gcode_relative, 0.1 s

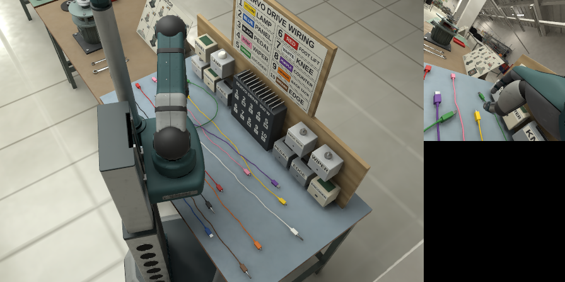R 142 552 937, 1 41 -91, 26 88 40, 14, tips 15 27 124, 16 67 125, 6 44 74. Base. Camera 38 -683 2158, 12 58 -80, 98 -20 0

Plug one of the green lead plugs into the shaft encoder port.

G91 G1 X7.4 Y9.3 Z-6.4 A1.5 B6.7 C-4.8 S13.8
